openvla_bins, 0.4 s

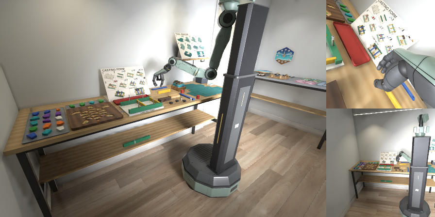R -45 -226 1469, -5 91 41, -90 -21 37, 32, tips 20 30 149, 31 82 150, 9 81 150, -13 48 79. Base. Camera 488, 1 -92 -39

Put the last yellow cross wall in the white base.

155 111 185 128 181 152 71 128 128 128 128 128 128 128 128 128 128 128 128 128 128 128
